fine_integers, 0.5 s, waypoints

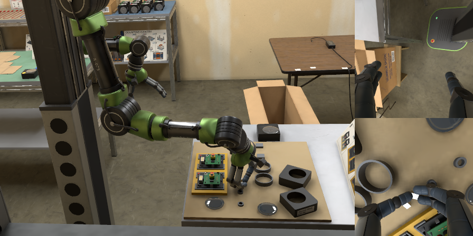R 523 -265 945, 1 -1 -100, -59 -81 0, 4, tips 0 -11 129, 12 7 130, -12 13 132. L 136 220 1031, 34 0 -94, -94 0 -34, 126, tips 0 75 145, 12 -74 147, -12 -74 147. Base. Camera 490 -1396 1762, -13 88 -45, 99 11 -6
52253,-26547,94550,29819,-9791,118,416,0,-1089,12896,1151,736,12966,-1152,1338,13161,13602,22009,103060,-20336,20378,-3569,12610,0,7518,14543,1152,-7406,14654,-1151,-7406,14654,0,0,0

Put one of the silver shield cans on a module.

53004,-25893,94507,30700,-6519,129,233,0,-943,12842,1151,749,12960,-1152,1236,13164,13636,22010,103056,-20336,20376,-3583,12610,0,7519,14542,1151,-7410,14652,-1151,-7410,14652,10,8,2
